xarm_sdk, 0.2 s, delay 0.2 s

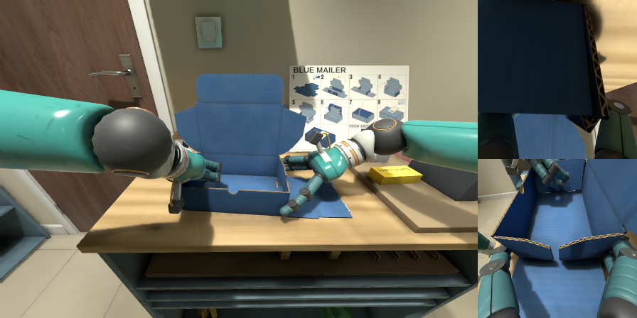R 489 -94 25, -1 85 -53, 100 -1 -5, 126, tips 0 -79 143, 12 78 143, -12 73 145. L 520 103 35, 70 -3 -71, 5 100 1, 23, tips 0 22 130, 12 -18 130, -12 -19 130. Base. Head 0 31. Camera 198 0 277, 85 0 -52, 0 -100 0
right.set_servo_cartesian([488.9, -94.3, 24.6, -174.7, -58.1, 84.7])
right.set_gripper_position(850)
right.move_thumb(0.0, -78.9, 143.3)
right.move_index(11.5, 78.2, 143.2)
right.move_middle(-11.5, 72.6, 145.4)
left.set_servo_cartesian([520.1, 103.3, 34.7, 179.6, 44.6, 176.7])
left.set_gripper_position(156)
left.move_thumb(0.0, 21.5, 129.9)
left.move_index(11.5, -18.1, 130.2)
left.move_middle(-11.5, -19.2, 130.3)
base.move(0.0, 0.0, 0.0)
head.move(-0.1, 31.5)

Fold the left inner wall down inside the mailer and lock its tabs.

right.set_servo_cartesian([488.6, -94.1, 24.2, -174.6, -58.2, 84.9])
right.set_gripper_position(807)
right.move_thumb(0.0, -70.6, 147.0)
right.move_index(11.5, 73.4, 145.5)
right.move_middle(-11.5, 62.3, 148.5)
left.set_servo_cartesian([520.2, 103.4, 33.1, 179.5, 44.6, 176.6])
left.set_gripper_position(139)
left.move_thumb(0.0, 19.5, 128.8)
left.move_index(11.5, -16.9, 130.4)
left.move_middle(-11.5, -19.4, 130.0)
base.move(0.0, -0.1, 0.0)
head.move(0.0, 31.4)
